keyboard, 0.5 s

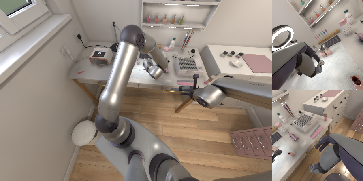R 279 511 320, -50 71 49, 87 39 31, 61, tips 17 11 137, 26 89 138, 5 88 138, -11 31 88. L 99 599 591, -11 93 36, 18 38 -91, 0, tips 15 -37 137, 23 -63 138, 5 -35 83, -11 -28 70. Camera 678, 0 86 52, 100 0 0

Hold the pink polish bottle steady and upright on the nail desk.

R> a41 f55 w26 i6 q16 j5 x8 thumb 0 2 0 middle 0 1 0 ring 0 1 1 L> d32 r26 s24 i2 q13 l19 thumb -1 -2 -1 index 0 2 -1 middle 0 2 -3
